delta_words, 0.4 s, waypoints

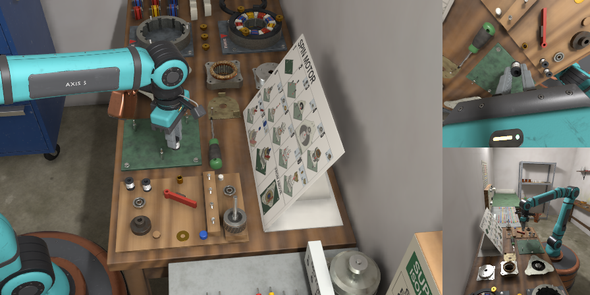R -127 873 858, 1 100 -1, -39 0 -92, 20. Camera 1801, -1 73 69, 100 1 0

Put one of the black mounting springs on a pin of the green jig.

R left 45 down 36 away 44 tipaway 1 close 6
